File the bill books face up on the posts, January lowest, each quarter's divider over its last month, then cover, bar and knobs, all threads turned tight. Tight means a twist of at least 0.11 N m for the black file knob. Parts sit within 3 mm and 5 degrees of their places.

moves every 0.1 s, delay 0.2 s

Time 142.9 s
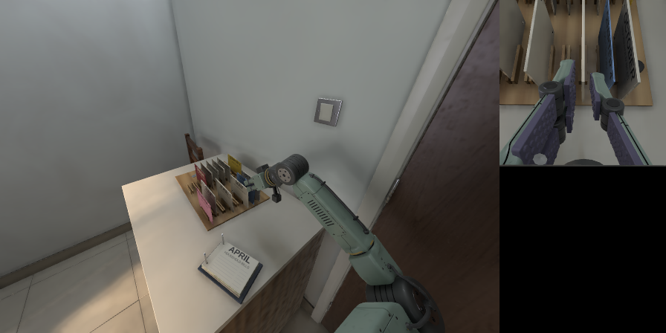C530 R501598385455566561581500559014e578605289

R492521512
R489527515
R490525514
R493518510
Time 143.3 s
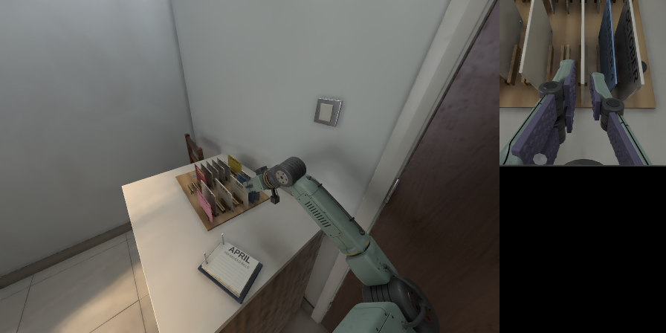C530 R498605389455566561581501559014e576609291

R496511506
R498505503e500500500
hold
hold
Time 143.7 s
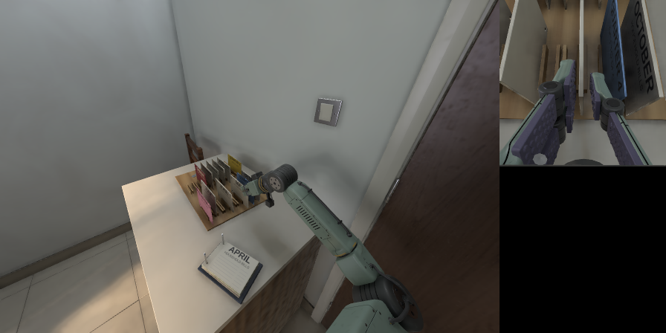C530 R496611392455566561581501559014e574611292

R500500499500500499486
hold
hold
hold
